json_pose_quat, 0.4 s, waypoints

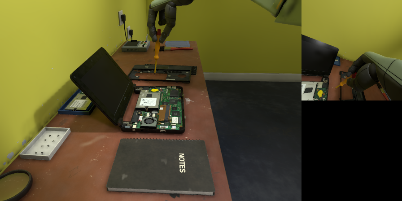R 450 452 191, 6 18 -98, 47 86 18, 4, tips 20 45 148, 31 66 150, 8 69 150, -14 52 67. Camera -289 379 359, 86 13 -49, 13 -99 -4
{"arm": {"position": [0.450, 0.452, 0.191], "rotation": [0.005, 0.246, 0.965, 0.094], "gripper": 0.004, "thumb": [0.020, 0.045, 0.148], "index": [0.031, 0.066, 0.150], "middle": [0.008, 0.069, 0.150], "ring": [-0.014, 0.052, 0.067]}}

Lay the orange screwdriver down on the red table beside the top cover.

{"arm": {"position": [0.458, 0.414, 0.171], "rotation": [-0.048, 0.458, 0.866, 0.197], "gripper": 0.000, "thumb": [0.022, 0.062, 0.142], "index": [0.028, 0.057, 0.146], "middle": [0.007, 0.060, 0.146], "ring": [-0.014, 0.051, 0.068]}}
